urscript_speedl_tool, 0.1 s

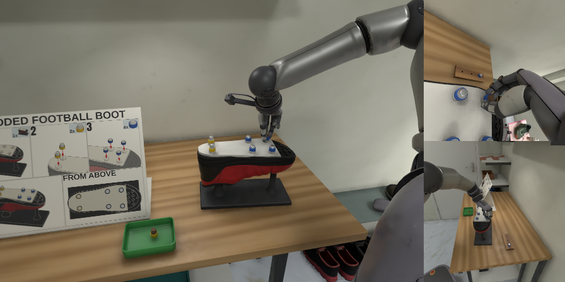R 151 326 653, 0 100 0, 48 0 87, 10, tips 13 27 104, 20 50 105, 5 51 105, -8 34 49. Base. Camera 510, 0 47 89, 100 0 0

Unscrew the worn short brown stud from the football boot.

speedl(in_tool([0.000, 0.000, 0.000, 0.00, 0.00, -1.94]), a=5)
rq_move(255)
set_thumb([0.000, 0.000, 0.000])
set_index([0.000, 0.000, 0.000])
set_middle([0.000, 0.000, 0.000])
set_ring([0.000, 0.000, 0.000])
set_base([0.000, 0.000, 0.00])
